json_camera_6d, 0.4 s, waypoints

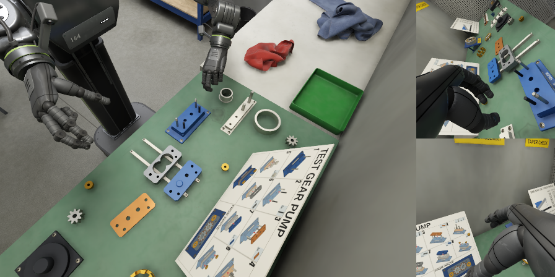R -195 -33 366, 72 45 53, -1 77 -64, 81, tips 13 -11 103, 20 89 104, 5 90 105, -8 34 56, -18 33 50. L 10 -176 692, 4 65 76, 38 -71 59, 22, tips 13 -22 104, 20 -57 105, 6 -57 105, -8 -34 55, -18 -33 50. Base. Camera 690, 4 -47 -88
{"right": {"position": [-0.195, -0.033, 0.366], "rotation": [0.694, -0.458, -0.555, -0.008, 0.766, -0.642], "gripper": 0.081, "thumb": [0.013, -0.011, 0.103], "index": [0.020, 0.089, 0.104], "middle": [0.005, 0.090, 0.105], "ring": [-0.008, 0.034, 0.056], "little": [-0.018, 0.033, 0.050]}, "left": {"position": [0.010, -0.176, 0.692], "rotation": [-0.924, -0.264, 0.278, 0.381, -0.712, 0.590], "gripper": 0.022, "thumb": [0.013, -0.022, 0.104], "index": [0.020, -0.057, 0.105], "middle": [0.006, -0.057, 0.105], "ring": [-0.008, -0.034, 0.055], "little": [-0.018, -0.033, 0.050]}, "base": [0.000, 0.000, 0.000]}

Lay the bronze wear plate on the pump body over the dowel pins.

{"right": {"position": [-0.195, -0.034, 0.366], "rotation": [0.695, -0.458, -0.555, -0.008, 0.766, -0.643], "gripper": 0.081, "thumb": [0.013, -0.010, 0.103], "index": [0.020, 0.089, 0.104], "middle": [0.005, 0.090, 0.105], "ring": [-0.008, 0.034, 0.055], "little": [-0.018, 0.033, 0.050]}, "left": {"position": [0.080, -0.215, 0.699], "rotation": [-0.952, 0.265, 0.151, -0.034, -0.585, 0.811], "gripper": 0.022, "thumb": [0.013, -0.022, 0.104], "index": [0.020, -0.057, 0.105], "middle": [0.006, -0.057, 0.105], "ring": [-0.008, -0.034, 0.055], "little": [-0.018, -0.033, 0.050]}, "base": [0.000, 0.000, 0.000]}
